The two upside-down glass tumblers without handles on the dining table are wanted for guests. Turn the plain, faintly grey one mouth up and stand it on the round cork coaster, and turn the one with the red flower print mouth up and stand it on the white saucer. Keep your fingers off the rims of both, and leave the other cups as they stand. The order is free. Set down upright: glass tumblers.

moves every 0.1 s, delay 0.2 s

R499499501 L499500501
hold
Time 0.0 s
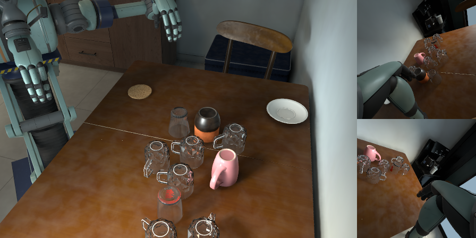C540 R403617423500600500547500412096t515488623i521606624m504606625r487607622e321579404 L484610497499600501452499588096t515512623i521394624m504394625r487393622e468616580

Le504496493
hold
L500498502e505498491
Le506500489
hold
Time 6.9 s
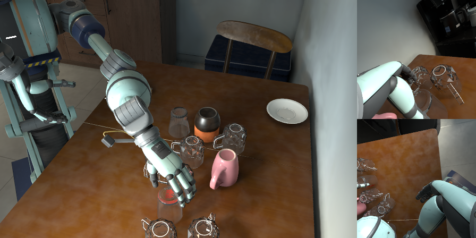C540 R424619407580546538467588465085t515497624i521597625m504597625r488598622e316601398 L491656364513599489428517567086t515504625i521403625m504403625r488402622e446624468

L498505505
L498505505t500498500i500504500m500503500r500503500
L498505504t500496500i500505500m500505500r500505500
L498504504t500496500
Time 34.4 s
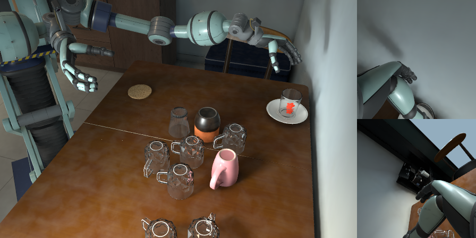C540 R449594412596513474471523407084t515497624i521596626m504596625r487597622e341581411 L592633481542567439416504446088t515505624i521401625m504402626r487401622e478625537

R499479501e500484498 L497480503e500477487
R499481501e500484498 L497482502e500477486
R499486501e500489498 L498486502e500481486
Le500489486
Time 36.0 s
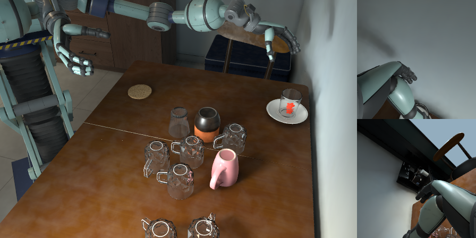C540 R449584412596515475472532410082t515498624i521595626m504596625r487596622e341569410 L583623477532573440407512464086t515504624i521402625m504402626r487402622e477613545

R497502501508501499500 L469504487509518498500
R497502501508501499500 L469504487509518498500
R497503501508501499500 L468505487509517498500
R497504501508501499500 L467505487509517498500e501499499
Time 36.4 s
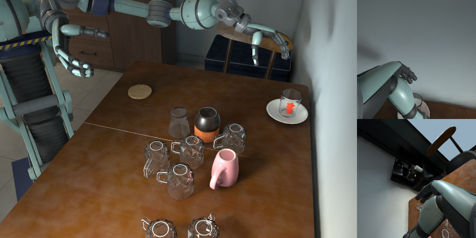C540 R448585412596515475471543415082t515498624i521595626m504596625r487596622e340571409 L570624471520580443402518491086t515504624i521402625m504402626r487402622e475613553

R497504501508501499500 L466505486509518498500e501498499
R496504501508501499500 L466506486508518497500
R496504501507501499500 L466506487508518497500
R496505502508501499500 L466507488508518498500
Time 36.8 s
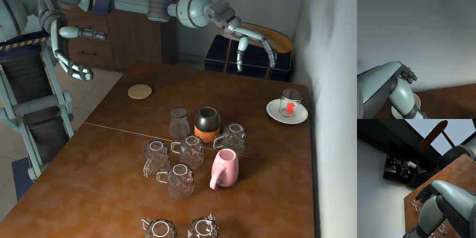C540 R447587412596517476470552420082t515498624i521595626m504596625r487596622e339573409 L558627465511586450403521515086t515504624i521402625m504402626r487402622e475611556

R496506502508501499500 L465507488508518498500
R496506501508501499500 L465507488507518498500
R496506501508502498500 L465507489507518498500
R496506501508502498500 L465508491507518497500
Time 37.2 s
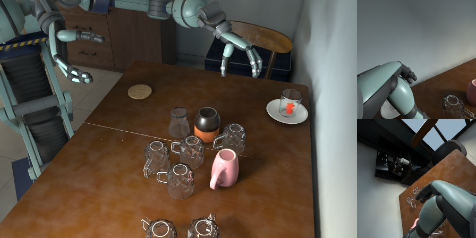C540 R445590412595518476470562428082t515498624i521595626m504596625r487596622e338576407 L542630458501591460413521545086t515504624i521402625m504402626r487402622e475609559

R496506502508502499500 L465508491508518497500
R496507502508502499500 L466509492508518497500
R496508502508502499500 L466508492507518497500
R496507501507502499500 L467509494507518497500
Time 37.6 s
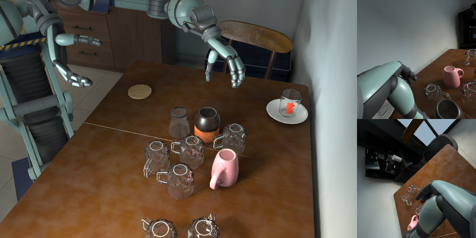C540 R444593412595519475469571437082t515498624i521595626m504596625r487596622e337579406 L528634453496596471429518569086t515504624i521402625m504402626r487402622e475609559

R496507502507502499500 L469509495506518497500
R496508502508502499500 L469510496506518497500
R496508502508502499500 L471510497506518497500
R496507502508503499500 L472510498507518497500
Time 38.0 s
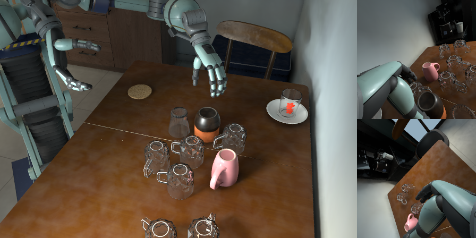C540 R443596412595520475469577445082t515498624i521595626m504596625r487596622e337582406 L516638450494598481448513584086t515504624i521402625m504402626r487402622e475609558

R495507502508503498500 L474511498507518496500
R495508501508503498500 L476512499506518496500
R496509501508502499500 L478513500506518496500
R496509502509503499500 L480516501505516496500
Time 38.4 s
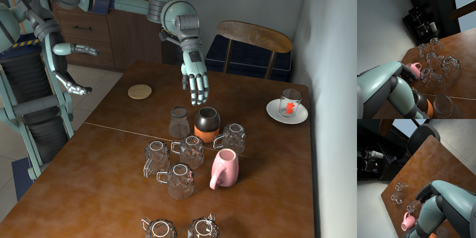C540 R441600412594521474468584456082t515498624i521595626m504596625r487596622e336585405 L505642449495600492473507596086t515504624i521402625m504402626r487402622e475611555

R495510502510504498500 L483519502504513497500
R495509502509504498500 L487519503503508498500
R496507502507503498500 L491516502501504499500
R498504502505502499500 L496509502
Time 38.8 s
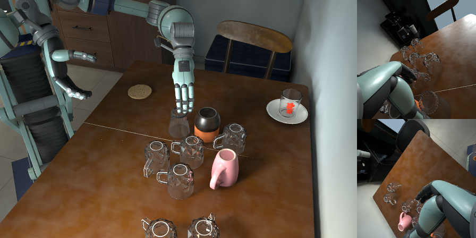C540 R439605412593523472468590470082t515498624i521595626m504596625r487596622e334591404 L497650449500600500495500600086t515504624i521402625m504402626r487402622e475614553

hold
R499499502500500500500 L500500503
hold
hold
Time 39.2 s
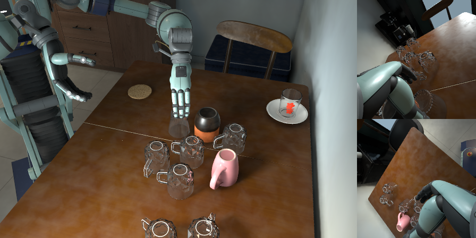C540 R439606413593524471469592475082t515498624i521595626m504596625r487596622e334592404 L496653448500600500496500600086t515504624i521402625m504402626r487402622e475615553

L500501502
L500503501
L499505501
L499505501
L500505502
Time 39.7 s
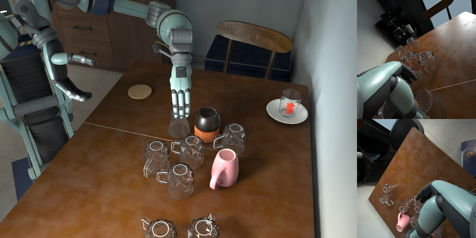C540 R439606413593524471469592474082t515498624i521595626m504596625r487596622e334592404 L496654448500600500496500600086t515504624i521402625m504402626r487402622e475616553

L500505502
L500506501
L499506501
L499506502
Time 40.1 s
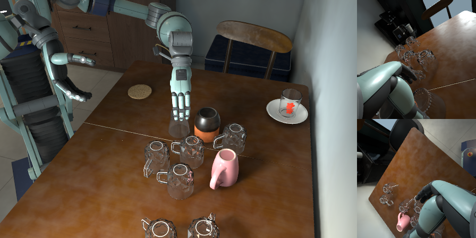C540 R439606413593524471469592474082t515498624i521595626m504596625r487596622e334592404 L496656448500600500496500600086t515504624i521402625m504402626r487402622e474616553

L499505502
L500505502t500495500i500504500m500503500r500504500
L500505502t500494500i500505500m500504500r500505500
L500506502i500505500m500504500r500505500
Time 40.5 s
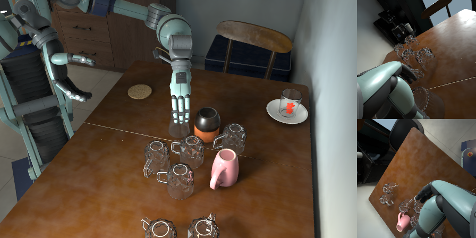C540 R439606413593524471469592474082t515498624i521595626m504596625r487596622e334592404 L496659448500600500496500600086t515504624i521403625m504403626r487402622e474618553

L499506502t500497500i500501500m500501500r500503500
L499505502t500500501i500501500m500502500r500501500
L499505502t500500501m500502500r500501500
L500503502t500501500
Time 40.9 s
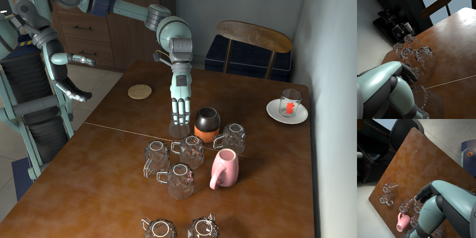C540 R439606413593524471469592474082t515498624i521595626m504596625r487596622e334592404 L496661448500600500496500600076t515498624i521408625m504406626r487407622e474619553

Lt500500499
hold
hold
hold
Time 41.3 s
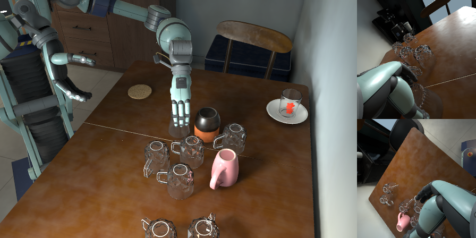C540 R439606413593524471469592474082t515498624i521595626m504596625r487596622e334592404 L496663448500600500496500600075t515498625i521408625m504408626r487408622e473619553

hold
hold
L500499503
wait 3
Lt500495501i500503500m500503500r500503500
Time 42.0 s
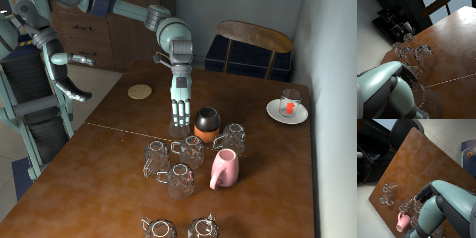C540 R439606413593524471469592474082t515498624i521595626m504596625r487596622e334592404 L496663448500600500496500600075t515498624i521408625m504408626r487408622e473619553

Lt500491501i500507500m500506500r500507500
Lt500489500i500509500m500509500r500510500
Lt500490500i500511500m500511500r500511500
Lt500503500i500511500m500511500r500510500
Lt500495500i500502500m500500499r500502500
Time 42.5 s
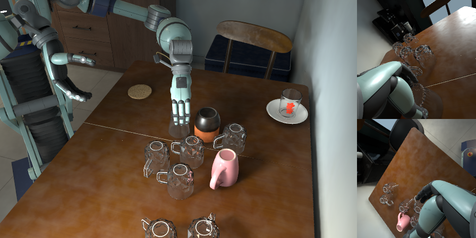C540 R439606413593524471469592474082t515498624i521595626m504596625r487596622e334592404 L496663448500600500496500600056t515488624i521418625m504417626r487418622e473619553

Lt501477497i500508499m500502499
Lt503459490i500514497m500504498
L500496502t504459489i500520497m500509498
R500500502501500500500 L500490502t504459486i499528494m501518496r500501500
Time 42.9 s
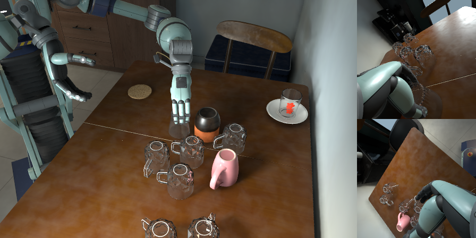C540 R439606413593524471469592474082t515498624i521595626m504596625r487596622e334592404 L496663448500600500496500600052t515486625i521419625m504418625r487421622e473619553

R499501502502501499500 L499480502t504461487i499529494m501520496r500504500
R499502503503501499500 L499470502i499530493r500507500
R498502503503501499500 L499462502500499500500t503462487i499528494m501518496
R498503503504502499500 L499456500500498501500t503464489i499525495m501516497r500503500
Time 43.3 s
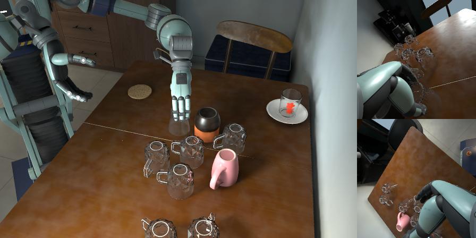C540 R439607413593524471469592477082t515498624i521595626m504596625r487596622e334593404 L496656448500600500496500600050t516484625i521419626m504418625r487424622e474617553

R498505502506503498500 L497458497499496503500t502467491i499521496m500514497r501504499
R497506502507503498500 L495465491497493506500t502470493i499519497m500513498
R497506502507503498500 L493473486495489509500t501472494i499518497m500512498
R497506502507503498500 L491478481494487511500t501474494i500517497m501511498r500502500
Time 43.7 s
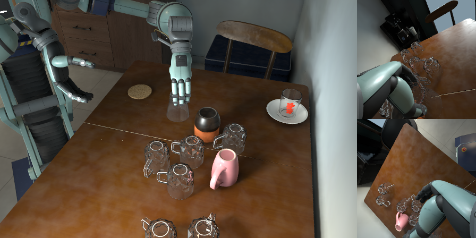C540 R438609413592524469471594486082t515498624i521595626m504596625r487596622e333596404 L495640446496600498491501600051t516485625i521420625m503419626r488426621e476613549

R497506502507503498500 L488481478494486512500t500475495i500516498
R497505502506503498500 L485483476493486513500t500475495m501510498
R498505501506503498500 L484484475493487513500t501472494i499517497m501511498
R499504501506503498500 L483485476493487513500t501470493i499518497r500503500
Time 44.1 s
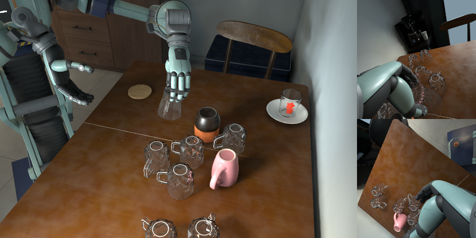C540 R437612414591525468473596496082t515498624i521595626m504596625r487596622e332600404 L490632436480597488471506595051t516486625i521420626m504419626r487426622e476616542

R499504502506504498500 L482486477493487513500t502468492m500512497
R499504502506503498500 L480488478492487513500t502467491i499519496r500503499
R499503502506503498500 L480489480492488514500r500502499
R499503501505503499500 L480491482492488514500
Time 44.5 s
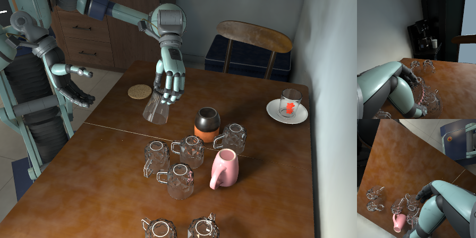C540 R437614414590525465476597506082t515498624i521595626m504596625r487596622e332603404 L482626424466590473452508587051t515486624i521421626m504419626r487427622e475620535

R499503501505503499500 L480492484492488514500
R500503501505503498500 L480493486492488514500
R500502501505503498500 L480493488492489514500t502468493e492513486
R500502501505503498500 L480495490493489514500e491514487
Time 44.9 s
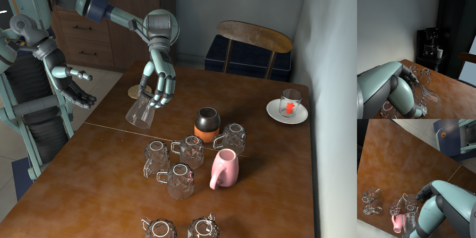C540 R437615413590526464478597514082t515498624i521595626m504596625r487596622e332604405 L475623417456580459438506578051t515486624i521421625m503419625r487427621e473624531

R500501501505503498500 L480495492493489515500t501469493i499518497
R500502501505503498500 L481497494492489515500t501471493i500517497m501511498
R501501501504503498500 L482497495492489515500t501471494i500516497m501510498
R501501501504503498500 L482499497493490515500t502472494
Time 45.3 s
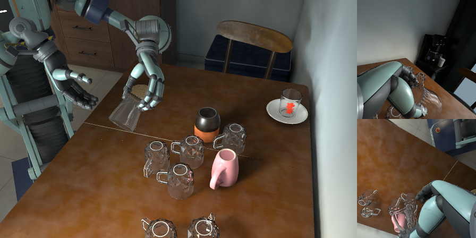C540 R438616413589526461481596522082t515498624i521595626m504596625r487596622e331607405 L466620412449565444426500567051t515486624i521421625m503420625r487427621e470630530

R501501501504503498500 L483499498493490515500t502470493i499517497
R501501501505502498500 L483500498493490515500m501511498
R502501500504502498500 L484500498493490515500
R502501500504503498500 L484501499493490515500t502469493i499518497r501502500
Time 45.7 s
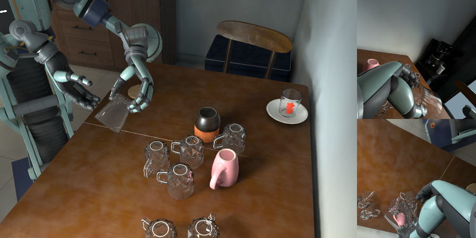C540 R438617413588526459485595528082t515498624i521595626m504596625r487596622e332608406 L459620409447547430418489556051t515486624i521421625m504419625r487427621e464639528

R502500500503503498500 L487501499494491514500
R501499501503502498500 L490501500495494511500
L494500500497496507500
hold
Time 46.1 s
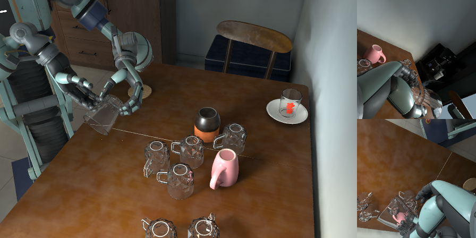C540 R440618412587526458489593535082t515498624i521595626m504596625r487596622e332610406 L453620407449528419414475545051t515486624i521421625m504419626r488427621e454650526

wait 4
L499499501
hold
hold
hold
R503501499
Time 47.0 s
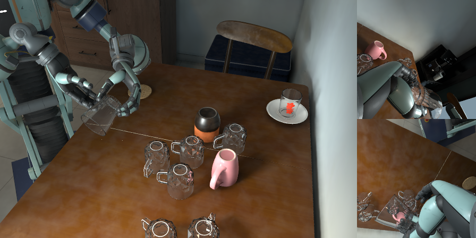C540 R440618412587526458489593535082t515498624i521595626m504596625r487596622e332611406 L452620407450526418414474544051t515486624i521421625m504419626r488427621e452651525

R508503497
R513505495 Lt503469493
R516506494501500500500
R516506493
R514505494t500502500i500499500m500498500r500499500
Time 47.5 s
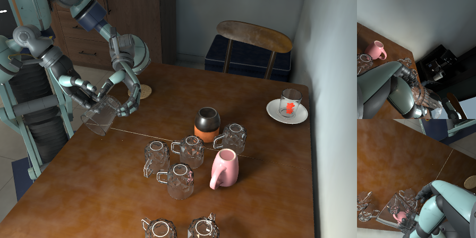C540 R444619410587526458489593535082t515498624i521595626m504596625r487596622e335610408 L452620407450526418414474544051t515486624i521421625m504419626r488427621e452651525

R512504495t500505500i500495500m500495500r500495500
R511503495500501499500t500508500i500492500m500492500r500492500
R509503497t500510500i500490500m500490500r500490500
R506502498t499511500i500490500m500489500r500490500
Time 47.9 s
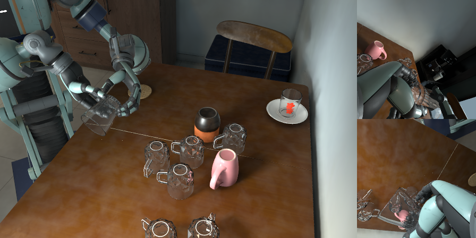C540 R449622407587526458489593536078t515500625i521593626m504594625r487595622e338610410 L452620407450526418414474544051t515486624i521421625m504419626r488427621e452651525

Rt499511500i500489500m500489500r500489500
R500499501t500499500i500501500m500501500r500495500
Rt501510500i500497500m500501500r500498500
Rt502526496i499488498m500497499
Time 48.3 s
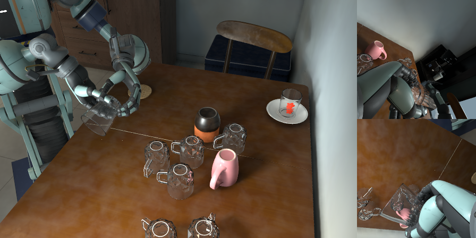C540 R452623405587526457490593536055t515511625i521581626m504581625r487582622e339610411 L452620407450526418414474544051t515486624i521421625m504419626r488427621e452651525

Rt503542489i499478496m500489498
Ri499478496
Rt504542487i500472494m500486497r500498500 Lt503476496i500513498m500508499r500502500
Rr500495500 Lt501492500i500504500m500503500r500501500
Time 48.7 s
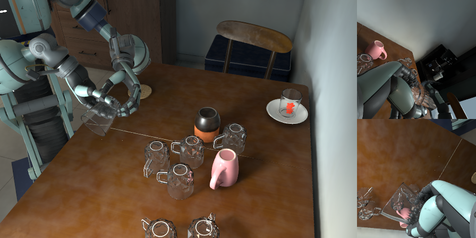C540 R453623405587526457491593536050t515515624i520581625m504580625r487580622e340610411 L452620407450526418414473544051t515486624i521421625m504419626r488427622e452651526

Rr500494500 L499498501t500501500i500499500m501500500r500499500
Rt504540487i499473494 Lm500499500
Rt503538489i499474495m501488498 Lt501500500i500499500r500499500
Rt502535490i499475495 Lt501500500i500499500m500499500r500499500
Rt502533491i500476495m500489498 Lt501502500i500497500m500497500r500497500
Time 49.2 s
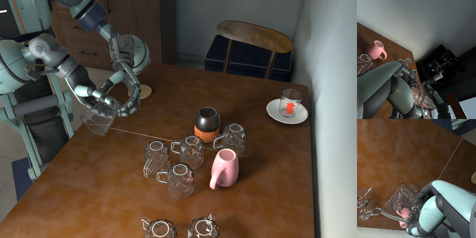C540 R453623406587526457490593536050t516515625i521581625m504579625r487574622e339610411 L452620407450526418414474544055t514489624i521420626m504418626r487425622e452651525

Rt502531492i500477496 Lt500507500i500494500m501493500r501491500
Rt501530493i500478496 Lt500506500i500494500r501488500
Rt501529493m500490498 Lt500503500i500497500m500497500
Rt501528493i499479496 L500499502t500501500i500498500m500499500r500494500
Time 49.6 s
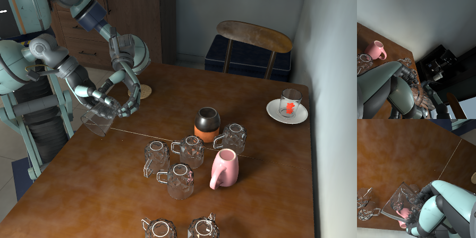C540 R453623406587526457490593536050t516515625i521581626m504580625r487574622e339610411 L452620407450526418414474544060t515491625i521417626m504415626r487421622e452651525

R499498501497499502500 L502497506501500499500t500504500i500495500m500496500r500495500
R499498501494498504500t502529493 L506494511503501498500t500507500i500492500m500493500r500492500
R499498502490497505500t502533491i500476495m501489497 L509490516505502497500t500510500i500490500m500490500r500490500
R500499503487496506500t502535490m501488497 L512487519506502497500m500494500
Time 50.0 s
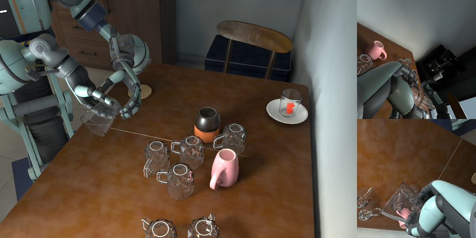C540 R452623405586526457488593534050t515515624i521581625m504580625r487574622e340609411 L453619408450527418414474544072t515496625i521410626m504409626r488410622e454650527

R499499503486496507500i500475495 L511485517506501497500
R499498502485495508500e508483501 L509485512505501498500
R499499502484495509500e507477500 L507485508504501498500
R499498501484495509500e507473500 L506485505503501498500m500500499
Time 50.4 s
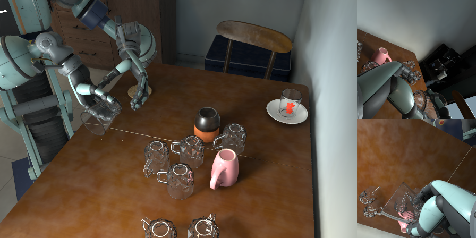C540 R453623406587526457479596516050t515515624i522581625m504580625r487574622e342604411 L458615415449536422414474544088t515505625i521402626m504402626r488401622e461643529

R499499502484495509500t503533491i499476495e509472502 L505485504503501498500
R499499502484495509500e507475503 L504485504503501499500
R499498502484495508500 L503487502504501498500
R499499502484495508500t503532492i499477496m500489498 L501489500504502498500
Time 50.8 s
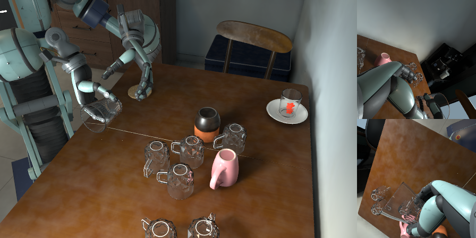C540 R453623406586527458466594491050t515515624i522581625m504580625r487574622e345591411 L460609416449541424414474544088t515505625i521402626m504402625r488401622e465637527

R499499502484495509500 L500491498505502497500
R499499501484496509500 L500492497506502497500
R499498501483496509500 L499492497506502497500
R499499502483495509500 L499492497506502497500
